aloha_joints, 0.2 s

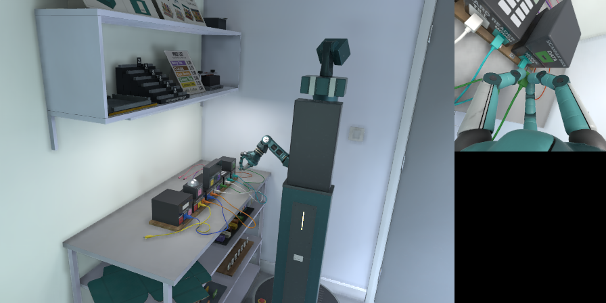R joints -64 12 103 37 -96 46, 218 473 955, 21 69 -69, 93 9 37, 8, tips 0 -17 153, 3 2 147, -13 8 152. Torso joints 755. Base. Camera -1652 -197 1671, 88 37 -30, 39 -92 4
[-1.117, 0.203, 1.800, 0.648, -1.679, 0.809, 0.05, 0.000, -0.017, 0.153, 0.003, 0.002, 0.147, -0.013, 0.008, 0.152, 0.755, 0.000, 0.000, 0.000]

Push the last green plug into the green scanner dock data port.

[-1.177, 0.221, 1.808, 0.564, -1.599, 0.980, 0.00, 0.000, -0.009, 0.149, 0.004, 0.002, 0.147, -0.003, 0.002, 0.147, 0.755, 0.000, 0.000, 0.000]
